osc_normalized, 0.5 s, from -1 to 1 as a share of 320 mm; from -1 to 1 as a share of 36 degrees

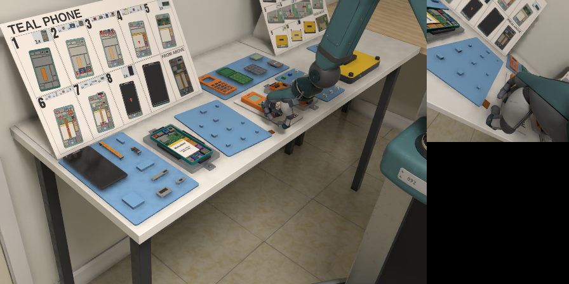R 13 -450 824, 0 0 -100, -14 -99 0, 11, tips 18 29 106, 17 65 108, 6 43 74. Base. Camera 926 142 1507, -61 -55 -58, -70 71 7

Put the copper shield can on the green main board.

[0.013, -0.003, -0.025, 0.000, -0.002, 0.013, 0.78, 0.000, 0.000, 0.000, 0.000, 0.000, 0.000, 0.000, 0.000, 0.000, 0.000, 0.000, 0.000]
